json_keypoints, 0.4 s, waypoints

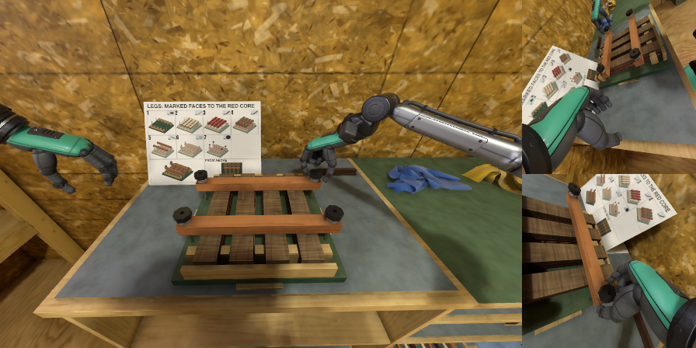R 577 -157 515, -3 -3 -100, 69 72 -4, 32, tips 15 14 124, 15 79 125, 6 44 74, -10 40 66, -21 39 59. L 474 390 558, 0 0 -100, -44 90 0, 55, tips 15 -12 124, 21 -82 126, 4 -81 125, -13 -82 122, -28 -84 109. Base. Head 0 26. Camera 163 0 803, 82 0 -57, 0 -100 0
{"right": {"points": [580.7, -154.2, 634.5, 559.1, -176.2, 515.6, 595.2, -138.6, 513.5], "thumb": [15.1, 14.2, 124.4], "index": [14.8, 79.1, 125.2], "middle": [6.1, 43.8, 74.2], "ring": [-9.8, 40.1, 65.9], "little": [-21.4, 39.4, 59.4]}, "left": {"points": [474.2, 390.5, 677.7, 457.5, 423.9, 557.7, 490.5, 356.7, 557.7], "thumb": [15.1, -11.8, 124.2], "index": [21.4, -81.8, 125.6], "middle": [3.9, -81.5, 125.3], "ring": [-12.7, -82.0, 122.0], "little": [-27.9, -83.8, 109.1]}, "base": [0.0, 0.0, 0.000], "head": [0.000, 0.452]}

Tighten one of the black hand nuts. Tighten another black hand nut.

{"right": {"points": [580.4, -154.4, 633.6, 558.9, -176.4, 514.7, 595.0, -139.0, 512.7], "thumb": [15.4, 14.3, 124.4], "index": [15.5, 79.6, 125.1], "middle": [6.1, 43.8, 74.3], "ring": [-9.8, 40.3, 65.8], "little": [-20.8, 39.4, 58.9]}, "left": {"points": [474.5, 390.5, 676.9, 457.9, 423.8, 556.9, 490.8, 357.0, 556.9], "thumb": [15.1, -12.1, 124.2], "index": [21.4, -82.0, 125.6], "middle": [3.8, -82.2, 125.1], "ring": [-12.8, -82.5, 122.0], "little": [-27.8, -84.0, 109.1]}}
